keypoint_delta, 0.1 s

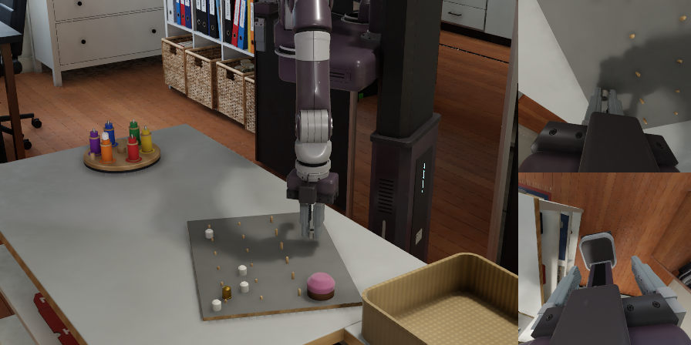R 26 571 2293, 0 100 0, 50 0 86, 94. L 100 750 1450, 0 100 0, -94 0 33, 15. Base. Camera 789, 0 39 92, 100 1 0

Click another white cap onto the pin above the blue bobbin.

R500500501501500499501500499 L480477522515501497486501505 B500500500
